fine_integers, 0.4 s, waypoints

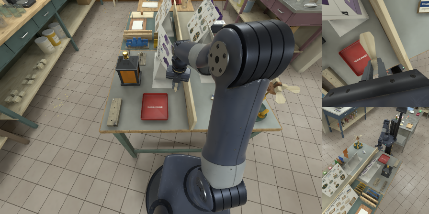R 493 189 1050, 1 2 -100, -2 -100 -2, 15. Base. Camera 9 169 1590, 53 11 -84, 21 -98 0
49307,18934,105049,-31262,239,-174,1493,0,0,0

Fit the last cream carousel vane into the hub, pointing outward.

51424,7566,107578,-30313,-7645,-213,0,-1,13,-2
